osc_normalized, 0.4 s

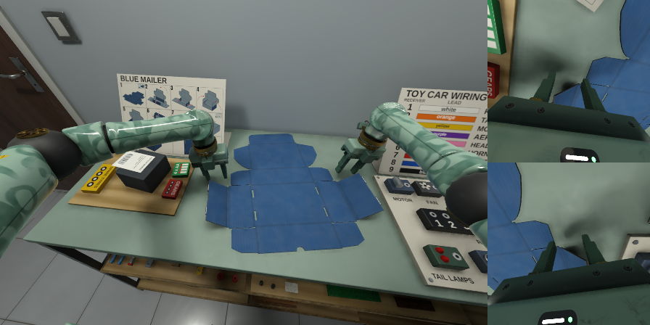R 649 -291 839, -3 14 -99, 19 -97 -15, 51. L 553 162 841, 2 -12 -99, 20 -97 12, 50. Base. Head 8 46. Camera 170 12 1318, 69 10 -72, 14 -99 0

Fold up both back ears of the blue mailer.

[0.002, 0.323, -0.097, -0.014, -0.008, -0.005, 0.08, 0.135, -0.287, -0.097, 0.022, 0.003, -0.001, 0.09, 0.000, 0.000, 0.000, 0.000, 0.000]
